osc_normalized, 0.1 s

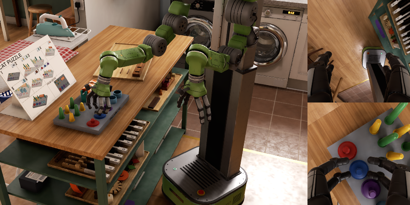R 681 -83 60, 35 2 -94, 6 -100 0, 38, tips 18 -27 130, 18 27 131, -18 27 130, -18 -27 130. L 424 310 175, 0 0 -100, 0 -100 0, 126, tips 18 74 147, 18 -74 147, -18 -74 147, -18 74 147. Base. Camera 1307 1260 1016, -49 -69 -53, -82 58 1

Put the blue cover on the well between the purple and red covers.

[-0.030, 0.054, 0.059, 0.000, -0.001, 0.021, 0.39, 0.000, 0.000, 0.000, 0.000, 0.000, 0.000, 0.000, 0.000, 0.000, 0.000, 0.000, 0.000, 0.000, 0.000, 0.000, 0.000, 0.000, 0.000, -1.00, 0.000, 0.000, 0.000, 0.000, 0.000, 0.000, 0.000, 0.000, 0.000, 0.000, 0.000, 0.000, 0.000, 0.000, 0.000]
